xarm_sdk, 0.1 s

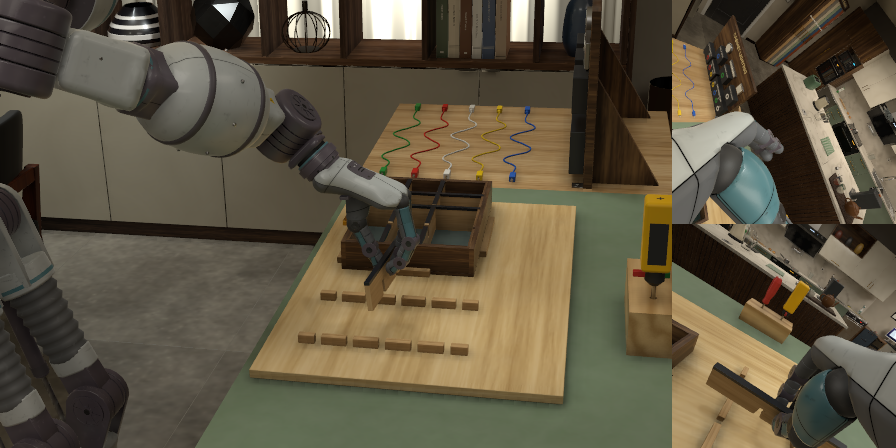R 756 -133 123, 14 -1 -99, 99 1 14, 3, tips 22 45 152, 30 68 154, 6 68 154. L 676 140 657, 84 -49 -21, -39 -83 40, 119, tips 21 14 152, 30 -130 154, 6 -130 154. Camera 1195 -1586 807, -31 87 -38, 95 32 -3
right.set_servo_cartesian([755.9, -132.7, 123.4, 172.0, 0.4, 90.6])
right.set_gripper_position(19)
right.move_thumb(21.6, 45.2, 152.5)
right.move_index(29.6, 68.1, 154.3)
right.move_middle(5.5, 68.3, 154.2)
left.set_servo_cartesian([676.1, 140.3, 656.9, 117.5, -63.0, 34.8])
left.set_gripper_position(850)
left.move_thumb(21.4, 13.7, 151.9)
left.move_index(29.9, -129.7, 153.6)
left.move_middle(5.8, -130.2, 154.5)

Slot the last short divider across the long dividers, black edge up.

right.set_servo_cartesian([753.4, -104.0, 133.4, 172.6, 0.8, 82.1])
right.set_gripper_position(0)
right.move_thumb(23.5, 61.8, 146.1)
right.move_index(29.1, 56.1, 149.5)
right.move_middle(6.0, 61.9, 151.4)
left.set_servo_cartesian([677.3, 141.3, 656.4, 117.5, -62.9, 34.8])
